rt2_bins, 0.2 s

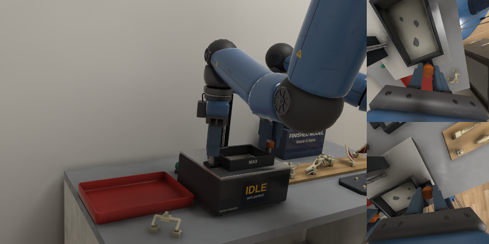R 452 -101 149, 0 0 -100, -42 -91 0, 26. L 480 77 149, 0 0 -100, -76 65 0, 26. Base. Camera -119 660 420, 75 -61 -24, -61 -79 7

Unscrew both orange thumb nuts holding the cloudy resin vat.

0 128 128 128 128 128 188 147 128 128 128 128 128 188 145 128 128 128
